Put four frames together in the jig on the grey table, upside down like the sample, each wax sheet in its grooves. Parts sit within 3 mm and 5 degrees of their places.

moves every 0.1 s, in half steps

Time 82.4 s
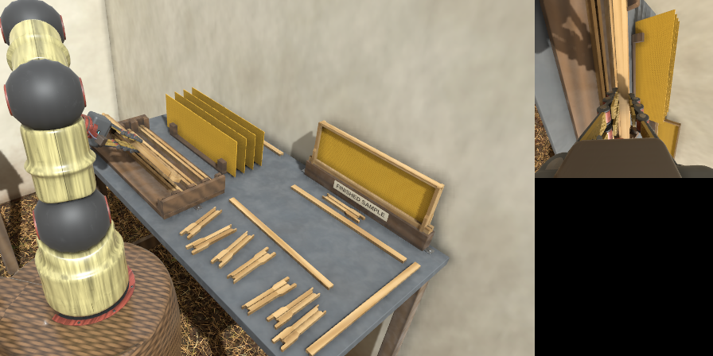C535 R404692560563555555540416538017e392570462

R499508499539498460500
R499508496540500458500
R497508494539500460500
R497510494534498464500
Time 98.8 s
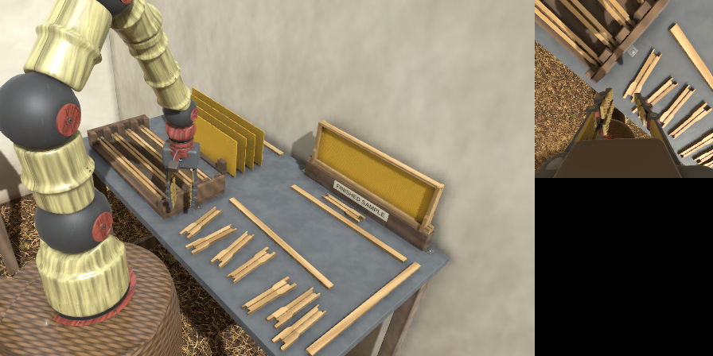C535 R455695494499600500600501494043e433541438

R591492398499538499500
R589490397497538497500
R589490397497536497500
R591492398497536497500
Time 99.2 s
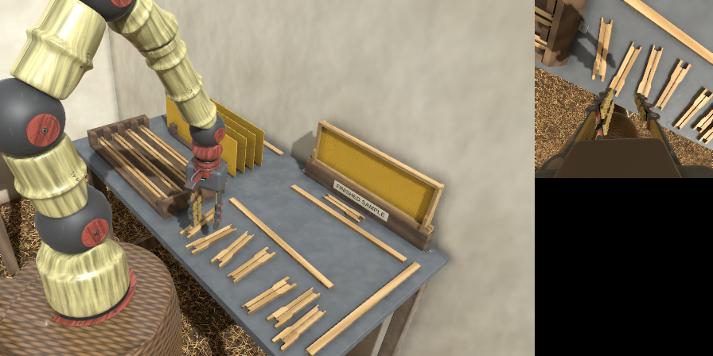C535 R474693473498600501594502467043e437538426

R591492398497538497500
R591492398496536499500
R589492397496536499500
R589494397497538497500
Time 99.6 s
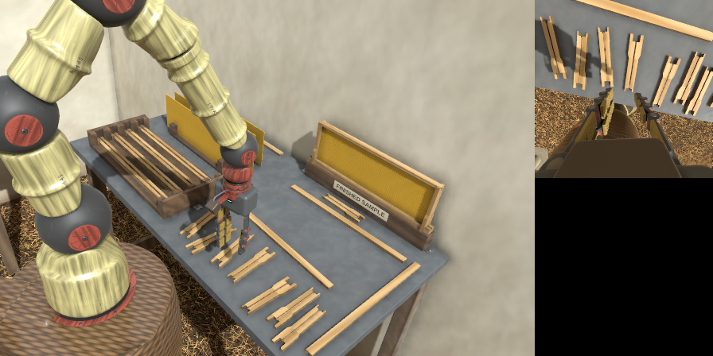C535 R493692451498600501582502442043e442537418

R588498398497536497500
R581510405496534499500
R569524419496528499500
R543538450497518497500
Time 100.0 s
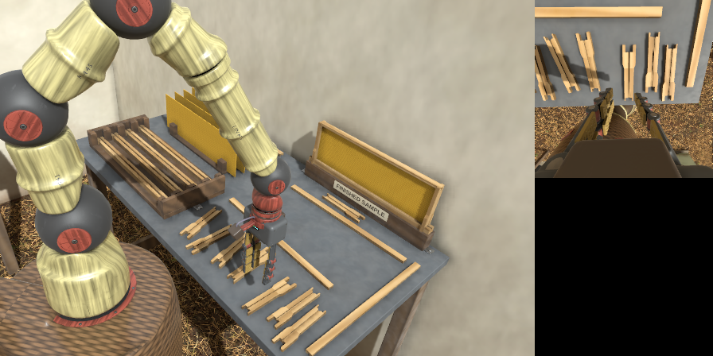C535 R509696433498600501566502425043e452540414

R516542479
R501526496
hold
hold
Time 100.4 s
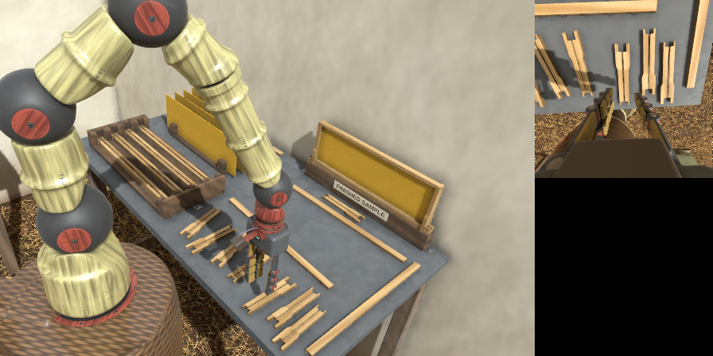C535 R509701432499600500565501424043e457543415

R497498497
hold
hold
R497498500
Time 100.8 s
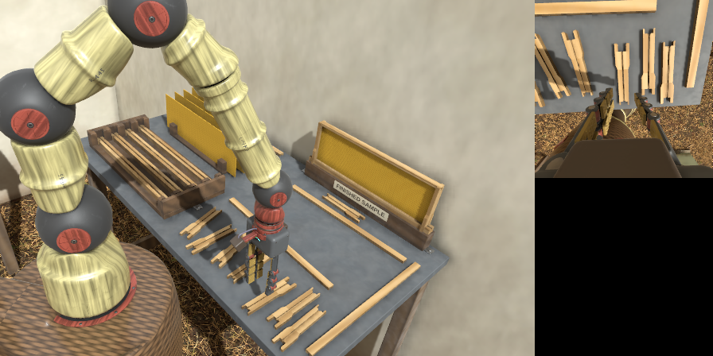C535 R510701432499600500565501424043e457543415

hold
R497498500
hold
hold
hold
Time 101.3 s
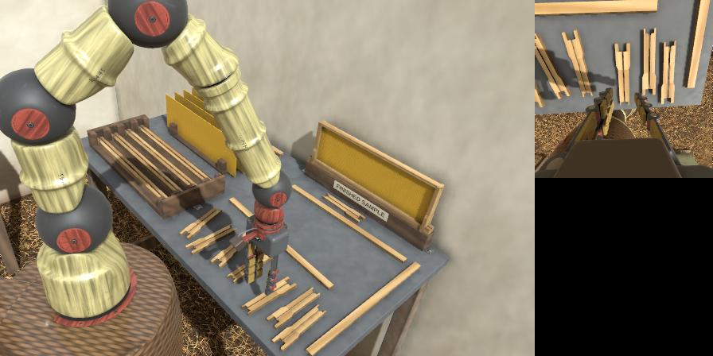C535 R509701432499600500565501424043e457543415

R497520497
R496544496
R497556497
R499554499
